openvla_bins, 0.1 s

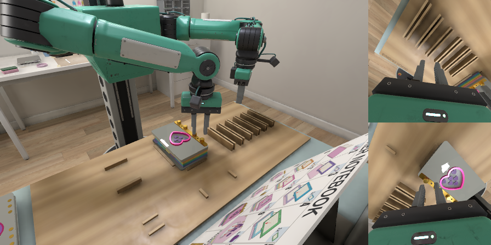R 49 23 611, 1 84 55, -100 -2 5, 24. L 210 -91 736, 1 84 54, -38 50 -78, 24. Base. Camera 449, 0 -84 -55

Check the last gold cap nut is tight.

126 126 130 128 99 109 55 128 128 128 128 128 128 57 128 128 128
